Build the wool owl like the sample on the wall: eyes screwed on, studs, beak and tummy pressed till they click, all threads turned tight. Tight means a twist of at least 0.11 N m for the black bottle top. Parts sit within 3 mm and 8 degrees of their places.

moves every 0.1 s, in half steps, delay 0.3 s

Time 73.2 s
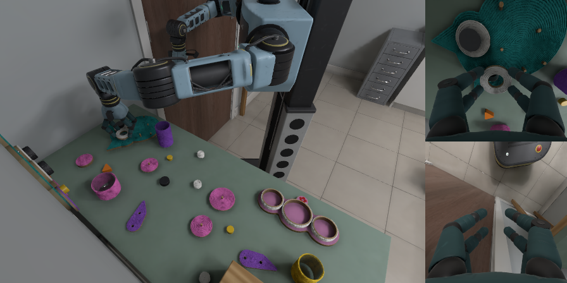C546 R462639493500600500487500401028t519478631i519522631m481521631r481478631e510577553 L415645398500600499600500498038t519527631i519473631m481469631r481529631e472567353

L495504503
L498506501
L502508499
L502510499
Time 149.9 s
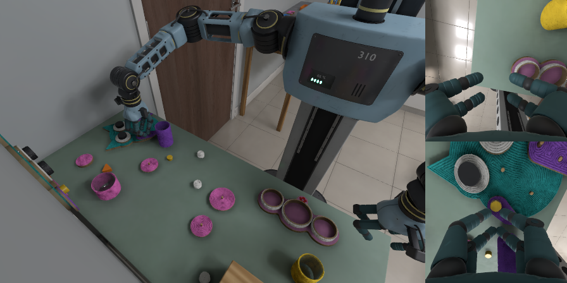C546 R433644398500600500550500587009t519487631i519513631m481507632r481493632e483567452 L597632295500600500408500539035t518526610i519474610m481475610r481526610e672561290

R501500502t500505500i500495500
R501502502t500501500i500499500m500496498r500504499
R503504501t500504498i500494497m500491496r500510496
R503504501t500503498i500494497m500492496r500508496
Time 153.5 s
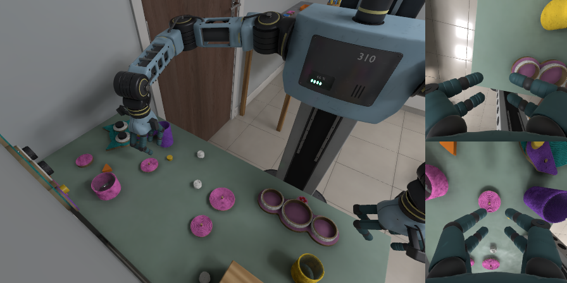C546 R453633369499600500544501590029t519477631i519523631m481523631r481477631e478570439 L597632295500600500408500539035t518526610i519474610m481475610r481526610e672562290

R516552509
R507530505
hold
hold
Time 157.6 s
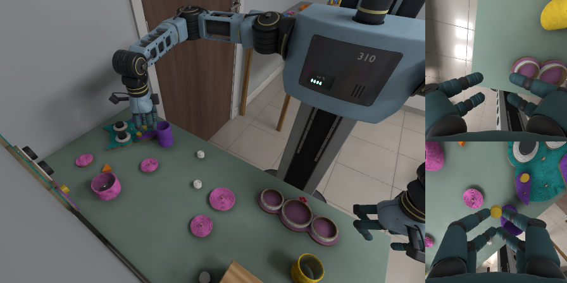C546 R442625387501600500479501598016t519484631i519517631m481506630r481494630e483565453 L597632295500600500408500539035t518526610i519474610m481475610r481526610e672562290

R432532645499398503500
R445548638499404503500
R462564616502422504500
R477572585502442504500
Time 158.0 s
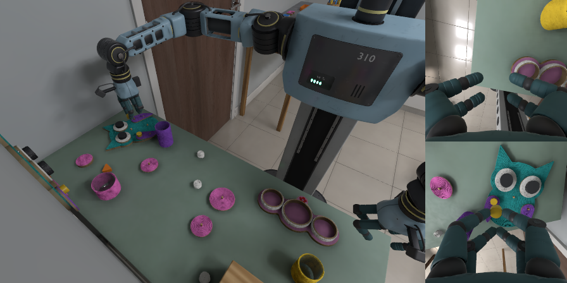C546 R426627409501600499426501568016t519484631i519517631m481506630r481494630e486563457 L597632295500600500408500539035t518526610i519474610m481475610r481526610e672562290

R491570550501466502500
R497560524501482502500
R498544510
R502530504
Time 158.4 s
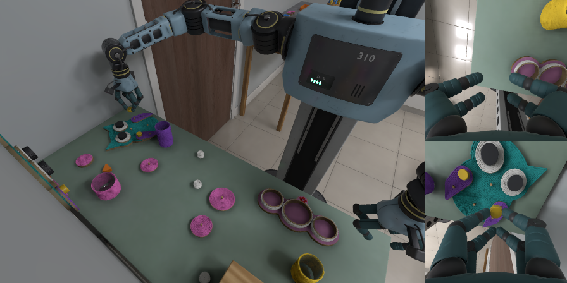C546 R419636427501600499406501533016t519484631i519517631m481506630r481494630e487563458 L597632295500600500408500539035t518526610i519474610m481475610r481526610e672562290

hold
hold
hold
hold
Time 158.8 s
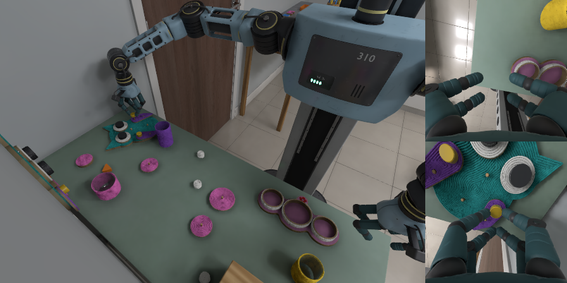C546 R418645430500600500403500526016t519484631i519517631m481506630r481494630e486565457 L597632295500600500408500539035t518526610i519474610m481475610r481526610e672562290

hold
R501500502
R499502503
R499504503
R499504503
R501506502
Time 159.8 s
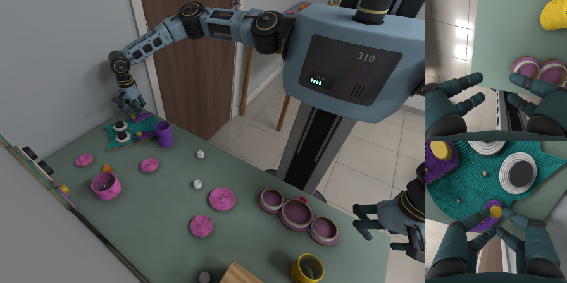C546 R418647430500600500403500526016t519484631i519517631m481506630r481494630e485566456 L597632295500600500408500539035t518526610i519474610m481475610r481526610e672562290

R503506501
hold
hold
hold
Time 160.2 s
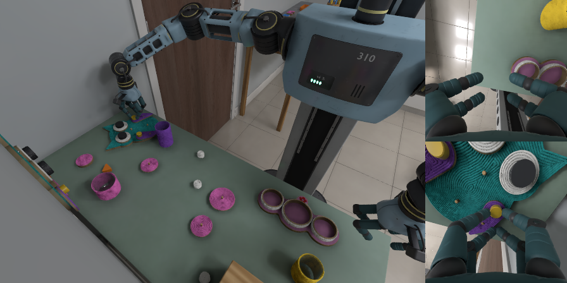C546 R418649430500600500403500526016t519484631i519517631m481506630r481494630e485566456 L597632295500600500408500539035t518526610i519474610m481475610r481526610e672562290

Rt500503499i500496499m500497499r500503499
R502496499t500499500i500499500m500501500r500501500
R502488499t500498500i500502500m500502500r500498500
R503480501t500496500i500504500m500504500r500496500
R503476501t500494500i500507500m500512500r500487500
R503476501t500505500i500495500m500499501r500501501
Rt500505500i500495500
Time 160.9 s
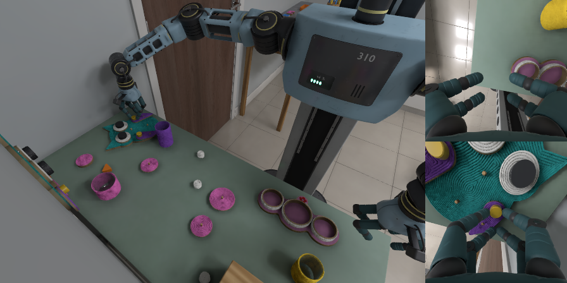C546 R418648430500600500403500526020t519482631i519518631m481508630r481493630e485566456 L597632295500600500408500539035t518526610i519474610m481475610r481526610e672562290

R503490501m500496501r500504501
R504494500t500506500i500494500m500495500r500505500
R504494500i500495500m500495500r500505500
Rt500505500i500495500
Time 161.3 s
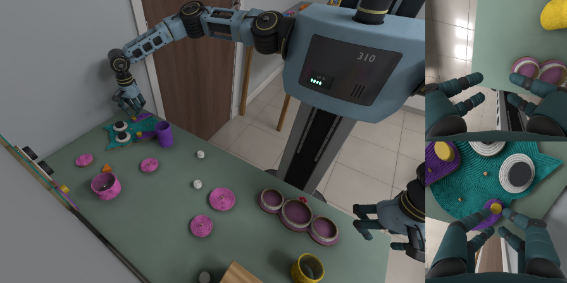C546 R418645430500600500403500526015t519485631i519516631m481509631r481491631e486565457 L597632295500600500408500539035t518526610i519474610m481475610r481526610e672562290

Rt500506500i500494500
Rt500505500i500495500m500497499
R502500499t500505500i500494500
R502502499t500502499i500498499m500495498r500505498
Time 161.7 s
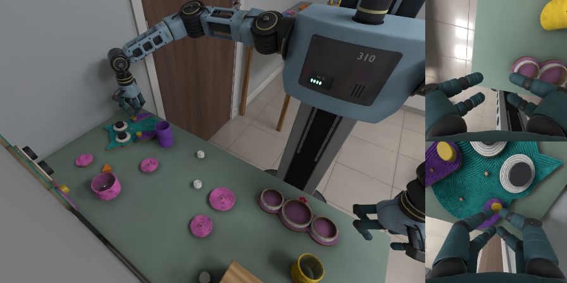C546 R418644430500600500403500526005t519490631i519511631m481507632r481493632e486565457 L597632295500600500408500539035t518526610i519474610m481475610r481526610e672562290

R503504501t500505498i500493497m500490496r500510496
R503504501t500504498i500495497m500492496r500507496
R503504501i500495498m500492497r500507497
R503508501i500495498
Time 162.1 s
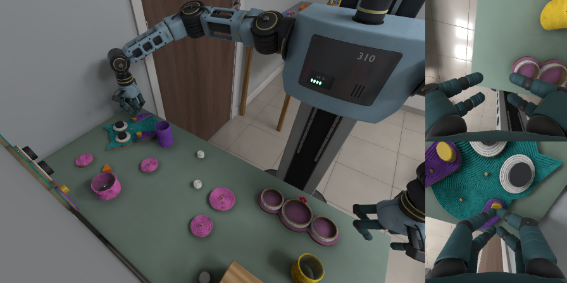C546 R418645430500600500403500526000t519494631i519507631m481506632r481494632e486565457 L597632295500600500408500539035t518526610i519474610m481475610r481526610e672562290

R503514501m500493497r500507497
R503518501
R503522501t500504498i500493497m500491496r500509496
R502526499i500492497r500510495
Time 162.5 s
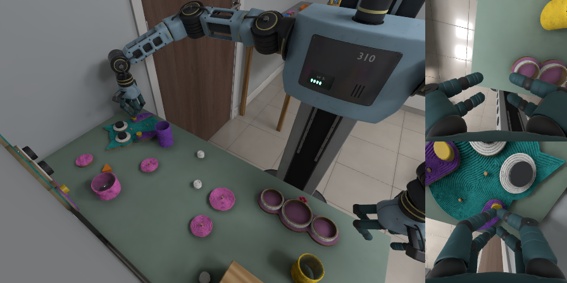C546 R418646430500600500403500526000t519495631i519507631m481506632r481494632e486565457 L597632295500600500408500539035t518526610i519474610m481475610r481526610e672562290

R500530500
hold
R501530502t500504499m500490496
hold
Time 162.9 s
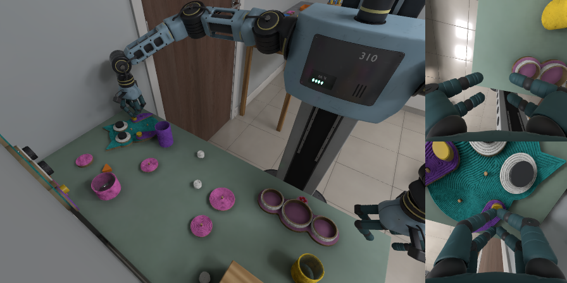C546 R418647430499600499403499526000t519495630i519508630m481506632r481494632e485565456 L598632295500600500408500539035t518526610i519474610m481475610r481526610e672562290

R500528500
R500518500
R500508500
R500498500
R500490500i500492498m500491496r500509496
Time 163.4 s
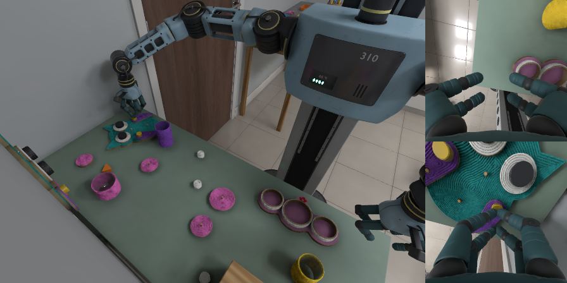C546 R418647430498600498404499526000t519495630i519508630m481506632r481494632e485566456 L598632295500600500408500539035t518526610i519474610m481475610r481526610e672562290

R503484501t500499500i500498499m500497497r500503498
R502480499t500490500i500508500m500508499r500492499
R504474495t500484500i500514500m500515499r500485499
R503474485i500514501m500515500r500485500
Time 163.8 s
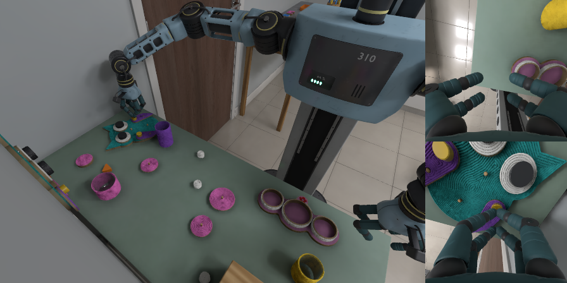C546 R418646430500600499403500526000t519495631i519507631m481506632r481494632e486565457 L597632295500600500408500539035t518526610i519474610m481475610r481526610e672562290

R502478453
R503486417t500496500i500505500m500506500
R509492377t500494500i500507500m500507500r500494500e473520453
R519494354r500495500e470518444
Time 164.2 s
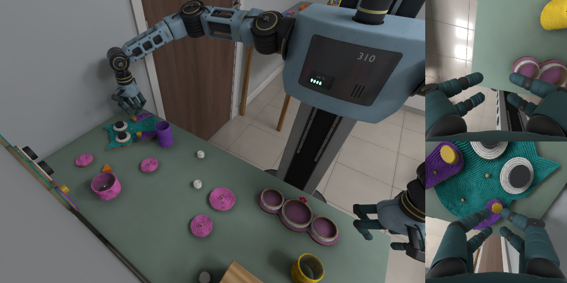C546 R418643429500600500403500526020t519481631i519517631m481517631r481483631e486565457 L597632295500600500408500539035t518526610i519474610m481475610r481526610e672562290

R533492342i500504500
R547492341
R563492346
R576494353
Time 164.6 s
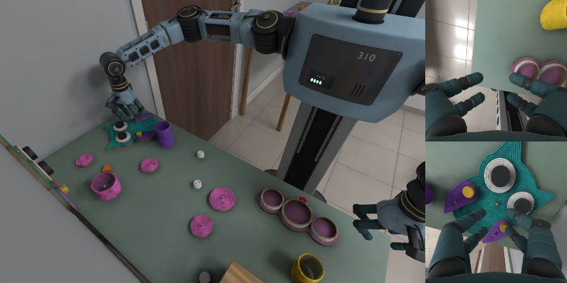C546 R419641412500600500403500526034t519475631i519525631m481525631r481476631e483567451 L597632295500600500408500539035t518526610i519474610m481475610r481526610e672561290

R589494362
R597494371
R597494392
R589496412
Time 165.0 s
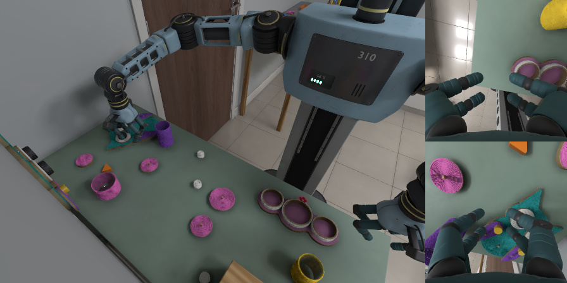C546 R430640383500600500403500526037t519473631i519526631m481527631r481474631e478571439 L597632295500600500408500539035t518526610i519474610m481475610r481526610e672561290

R569496438
R551498459
R529498478
hold
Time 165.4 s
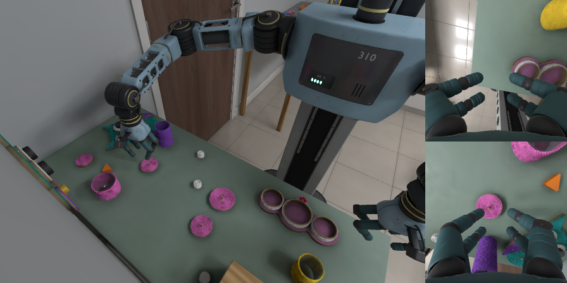C546 R444640366499600500403499526037t519473631i519526631m481527631r481474631e477572434 L597632295500600500408500539035t518526610i519474610m481475610r481526610e672561290

hold
hold
hold
hold
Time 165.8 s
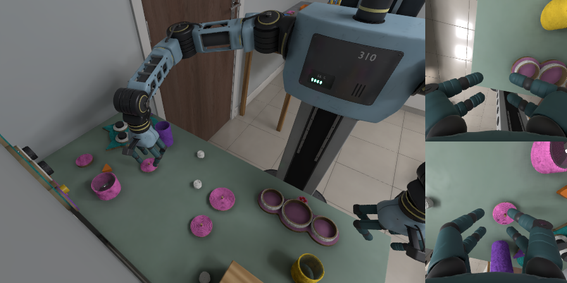C546 R450639361500600500403500526037t519473631i519526631m481527631r481474631e477573432 L597632295500600500408500539035t518526610i519474610m481475610r481526610e672561290

hold
R501500502
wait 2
B502497499
B506488496
R499500503 B512475492
B519462489
B524452486
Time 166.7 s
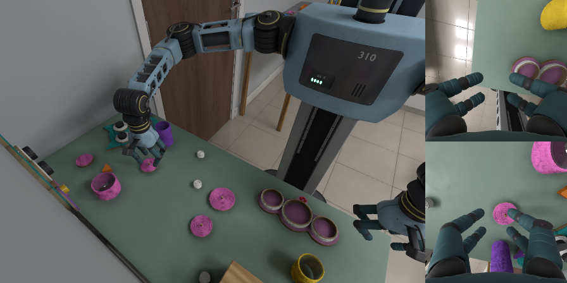C546 R450639361500600500403500526037t519473631i519526631m481527631r481474631e476573432 L597632295500600500408500539035t518526610i519474610m481475610r481526610e671561290

B527446484
B527444483
B526446483
B523452485
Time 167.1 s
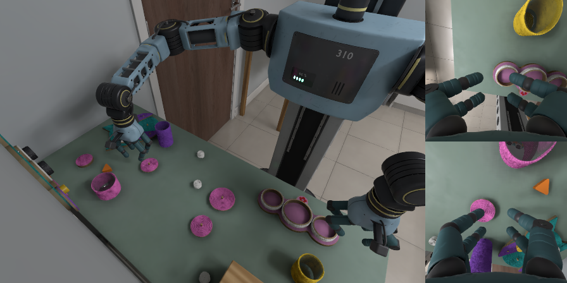C546 R433639368500600500404500529037t519473631i519526631m481527631r481474631e462573438 L578632298500600500409500542035t518526610i519474610m481475610r481526610e652561290

B519461488
B514472492
B507486495
hold
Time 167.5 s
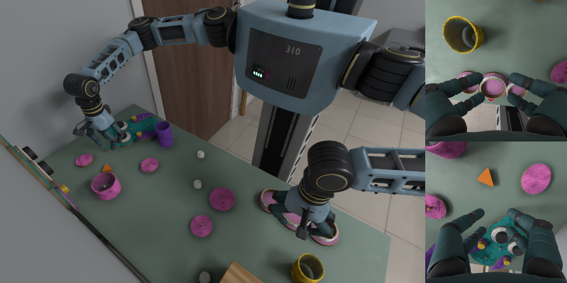C546 R407640381500600500406500533037t519473631i519526631m481527631r481474631e440573450 L549632304501600500411501546035t518526610i519474610m481475610r481526610e623561293

hold
hold
hold
hold
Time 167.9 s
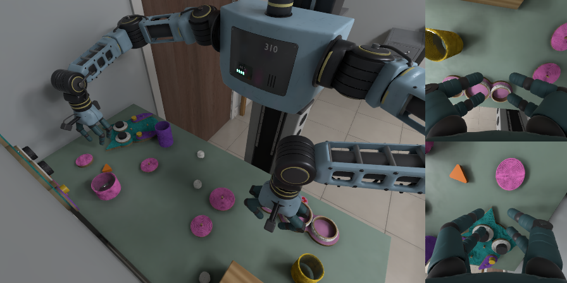C546 R399640386500600500406500535037t519473631i519526631m481527631r481474631e433573454 L539632306500600500412500548035t518526610i519474610m481475610r481526610e614561294

hold
hold
hold
R507500487500486500500
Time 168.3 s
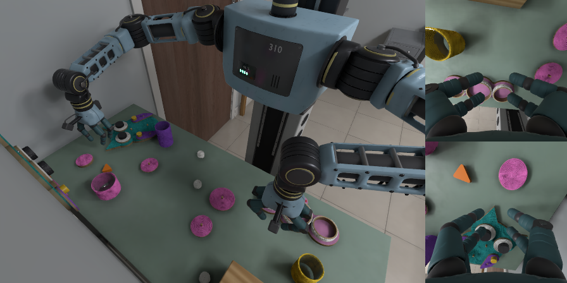C546 R399640385500600500406500535037t519473631i519526631m481527631r481474631e433573454 L539632306500600500412500548035t518526610i519474610m481475610r481526610e613561294

R512504471500470500500
R524508442500442500500
R532510420500418500500
R540514404500402500500
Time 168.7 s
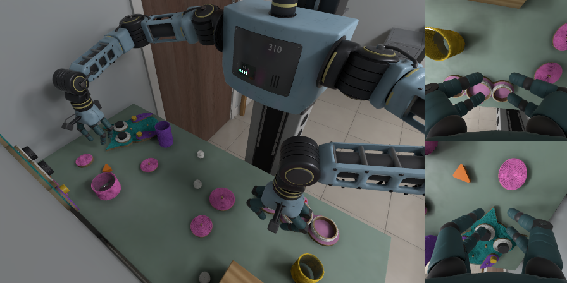C546 R400640385500600500405500531037t519473631i519526631m481527631r481474631e432573452 L540632306500600500412500548035t518526610i519474610m481475610r481526610e613561294

R538516405500404500500
R529522430498428501500
R518524461498458501500
R509520486
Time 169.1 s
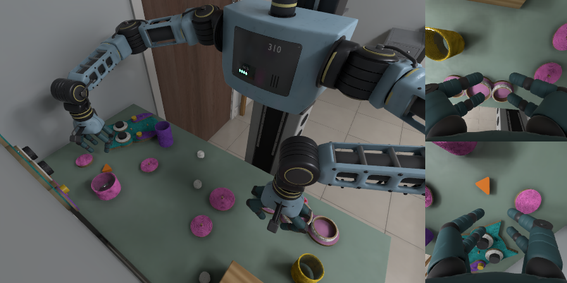C546 R403641374500600500400500493037t519473631i519526631m481527631r481474631e431576444 L539632306500600500412500548035t518526610i519474610m481475610r481526610e613561294

hold
hold
R501500502
hold
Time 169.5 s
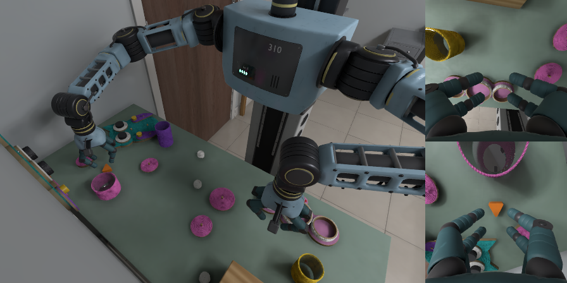C546 R407646364500600500408500461037t519473631i519526631m481527631r481474631e431578436 L539632306500600500412500548035t518526610i519474610m481475610r481526610e613561294

hold
R503514501
R504528500
R504538500
R503536501
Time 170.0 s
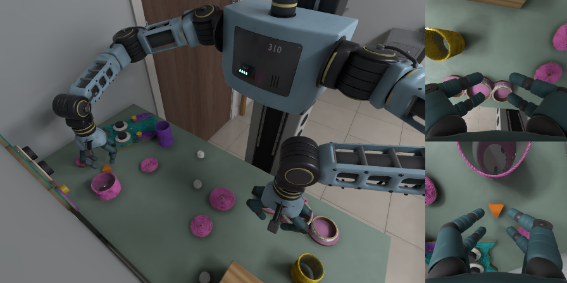C546 R407646364500600500408500461037t519473631i519526631m481527631r481474631e431578436 L540632306500600500412500548035t518526610i519474610m481475610r481526610e613561294

R501528502
R501520502t500504501i500494500m500495500r500506500
hold
Rt500505500m500495500r500506500
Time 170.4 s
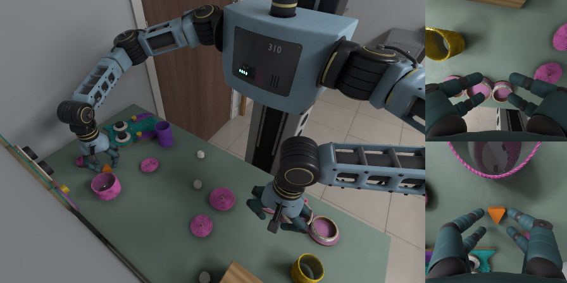C546 R407652364500600500408500462037t519473631i519526631m481527631r481474631e432580435 L539632306500600500412500548035t518526610i519474610m481475610r481526610e613561294

Rt500506500i500494500m500495500r500506500
Rt500506500i500494500m500495500r500506500
Rt500501500i500499500m500495500r500506500
Rm500495500r500506500
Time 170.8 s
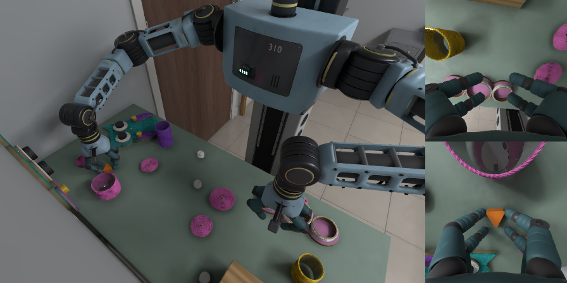C546 R408653364500600500408500461028t519477631i519521631m481522631r481479631e432581435 L540632306500600500412500548035t518526610i519474610m481475610r481526610e613561294

Rm500495500r500506500
Rm500495500r500506500
Rm500495500r500506500
Rm500495500r500506500
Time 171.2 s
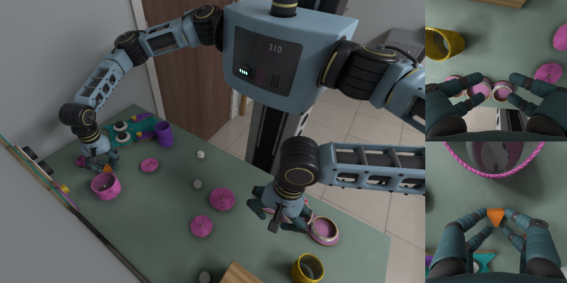C546 R408653364500600500408500461027t519478632i519521632m481517631r481486631e432581435 L540632306500600500412500548035t518526610i519474610m481475610r481526610e613561294

Rm500495500r500506500
Rm500495500r500505500
Rm500495500
Rt500503499i500496499m500498499r500502499
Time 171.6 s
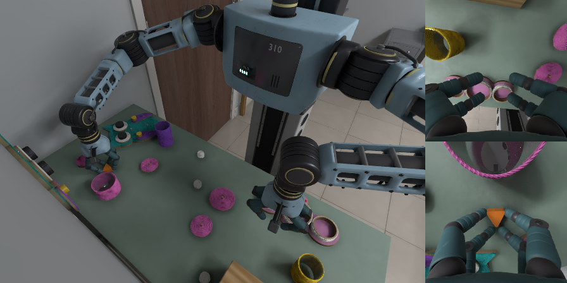C546 R408653364500600500408500462027t519478632i519521632m481511631r481491632e432581435 L540632306500600500412500548035t518526610i519474610m481475610r481526610e613561294

Rt500506498i500491497m500494497r500507497
R501500502t500507498i500490497m500493496r500508496
R501488502
R503472505500502500500
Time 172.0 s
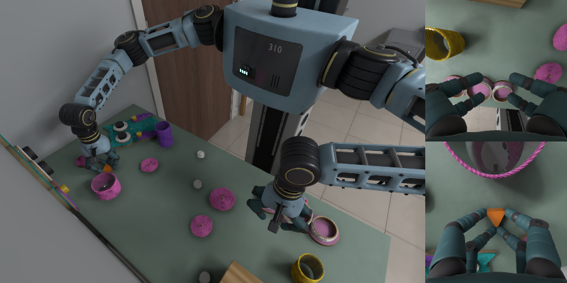C546 R408653364500600500408500462026t519479631i519521631m481508631r481494631e432581435 L540632306500600500412500548035t518526610i519474610m481475610r481526610e613561294

R506446520500516500500
R514430543500536500500t500504499i500493498m500496498r500505498
R523430578500568500500i500494498
R533444609500598500500i500493498
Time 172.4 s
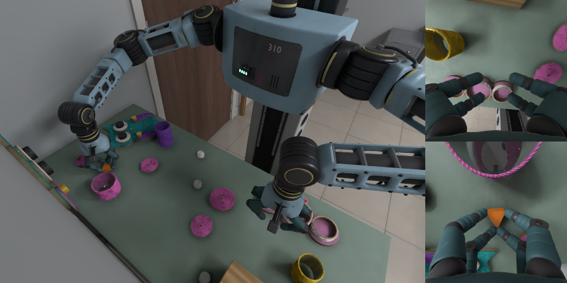C546 R408651364500600500407500462025t519479631i519520631m481507630r481495631e432580435 L539632306500600500412500548035t518526610i519474610m481475610r481526610e613561294

R541464632500618500500i500492498m500495498
R543480640500626500500t500505499i500491498m500494498r500506497
R544494642501628497500r500507497
R542502638501624497500
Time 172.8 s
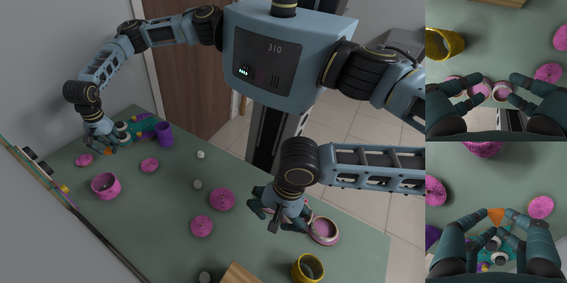C546 R412640380499600499401499510025t519479631i519521631m481507630r481495631e433574454 L539632306500600500412500548035t518526610i519474610m481475610r481526610e613561294

R539512624501612497500i500491497m500494497
R533520605501594497500
R523530574501568497500
R516534546502542499500
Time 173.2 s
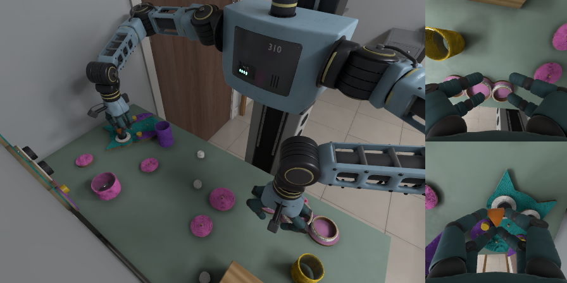C546 R418640400499600499426500567025t519479631i519520631m481507631r481495631e439568470 L539632306500600500412500548035t518526610i519474610m481475610r481526610e613561294

R508532523502520499500
R503524510t500504499i500494499m500496499r500505498
R502514504500502500500r500504498
hold
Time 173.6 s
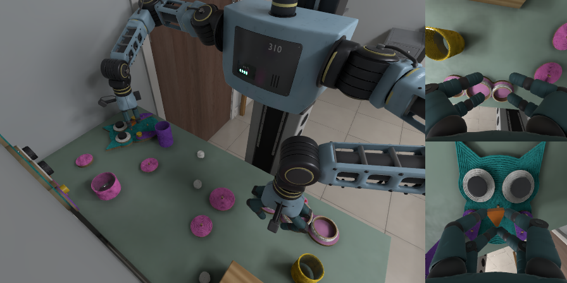C546 R422645412500600500456500590025t519479631i519520631m481507630r481495631e446563480 L540632306500600500412500548035t518526610i519474610m481475610r481526610e613561294

Ri500493498
hold
hold
R497500499500508500500
